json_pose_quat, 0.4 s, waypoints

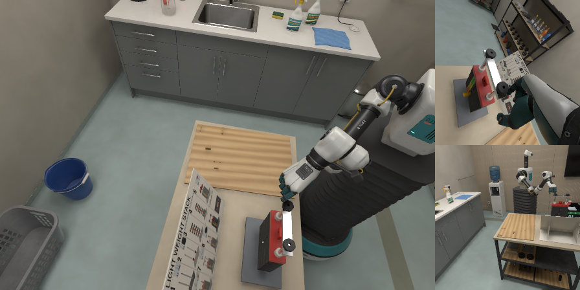R 548 -313 368, 0 0 -100, 93 -36 0, 31, tips 15 14 124, 14 78 125, 7 44 74, -10 40 66, -21 39 59. Base. Camera 971 -377 1048, -53 -29 -80, -56 83 7
{"arm": {"position": [0.548, -0.313, 0.368], "rotation": [0.001, 0.824, 0.567, -0.003], "gripper": 0.031, "thumb": [0.015, 0.014, 0.124], "index": [0.014, 0.078, 0.125], "middle": [0.007, 0.044, 0.074], "ring": [-0.010, 0.040, 0.066], "little": [-0.021, 0.039, 0.059]}, "base": [0.000, 0.000, 0.000]}

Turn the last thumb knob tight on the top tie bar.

{"arm": {"position": [0.540, -0.302, 0.368], "rotation": [-0.001, 0.821, 0.571, -0.002], "gripper": 0.028, "index": [0.017, 0.072, 0.125], "ring": [-0.010, 0.040, 0.065]}}
